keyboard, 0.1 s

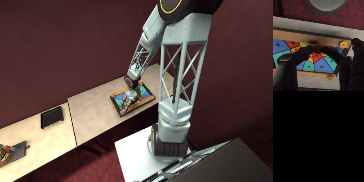R -26 743 468, 0 100 -1, -81 -1 -58, 22, tips 0 -26 175, 30 98 175, 0 19 177, -30 98 175. Base. Head -24 52. Camera 1705, 0 79 62, 100 0 0

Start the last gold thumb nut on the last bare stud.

> d12 w6 q7 x14
